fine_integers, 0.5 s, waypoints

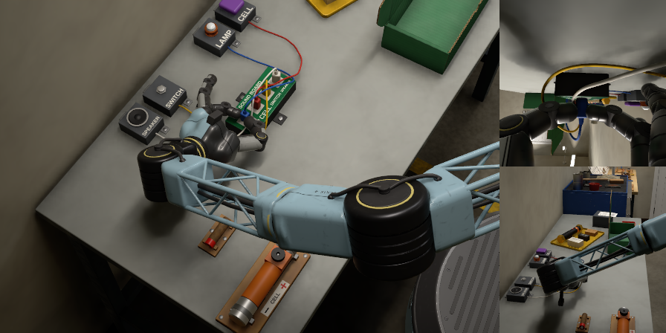R 743 96 48, -15 -86 -49, 98 -18 1, 10, tips 0 -19 157, 30 95 176, 0 14 160, -30 95 176. Camera 338 885 1456, 22 -43 -88, -91 -41 -3
74326,9568,4786,17443,14383,-10075,999,0,-1903,15703,3034,9494,17622,0,1426,15972,-3034,9491,17615

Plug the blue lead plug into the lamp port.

74352,9554,4682,17439,14373,-10108,3204,0,-3223,15801,3034,11904,16117,0,3020,15970,-3034,11957,16088
